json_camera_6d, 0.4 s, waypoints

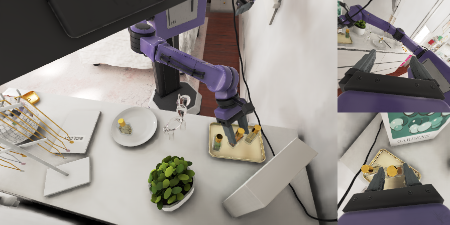R 239 77 577, 39 85 36, -81 50 -30, 52. L 272 -480 740, -79 56 -26, -61 -77 18, 94. Camera 619, -7 -59 -80
{"right": {"position": [0.239, 0.077, 0.577], "rotation": [0.437, 0.179, -0.882, -0.812, 0.501, -0.301], "gripper": 0.052}, "left": {"position": [0.272, -0.480, 0.740], "rotation": [0.099, -0.300, -0.949, -0.609, -0.772, 0.181], "gripper": 0.094}}

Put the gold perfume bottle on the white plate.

{"right": {"position": [0.165, -0.042, 0.646], "rotation": [0.180, 0.288, -0.941, -0.961, 0.257, -0.105], "gripper": 0.044}, "left": {"position": [0.272, -0.481, 0.740], "rotation": [0.098, -0.301, -0.949, -0.609, -0.772, 0.182], "gripper": 0.094}}
